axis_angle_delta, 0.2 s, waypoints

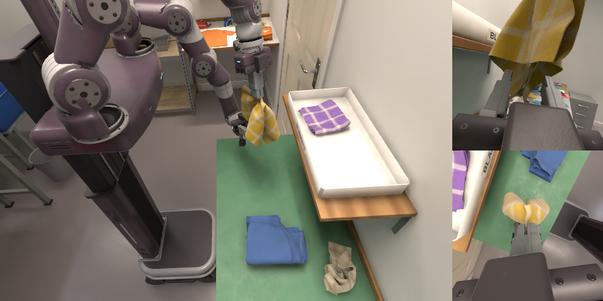R 445 -1 1219, 12 -25 -96, -82 -56 4, 2. L 445 3 1059, 35 -86 38, -93 -38 -1, 44. Base. Camera 371 -630 1653, -4 68 -73, 100 -2 -7

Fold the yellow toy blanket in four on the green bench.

right position: 0.0 0.0 0.0; gripper: 0.4
left position: 0.5 -1.1 0.5; rotation: 0.68 -0.66 -0.32 0.1
base: 0.0 0.0 0.0
